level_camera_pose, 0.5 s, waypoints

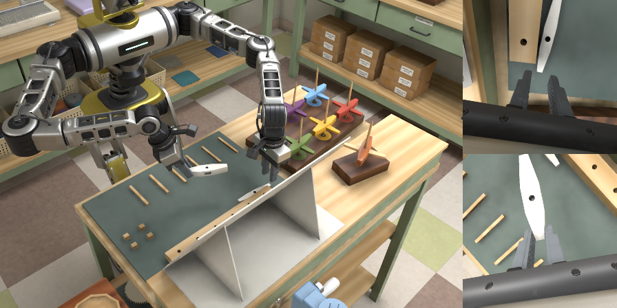R -119 857 889, 41 91 8, 20 0 -98, 16. L 111 901 920, 0 100 0, -57 0 82, 25. Base. Camera 964, 0 67 74, 100 0 0
R470714472541591508520500402016 L528725480500600500443500582025 B500500500

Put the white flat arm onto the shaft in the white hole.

R470714472541591508520500402000 L528735480501600501442500581025
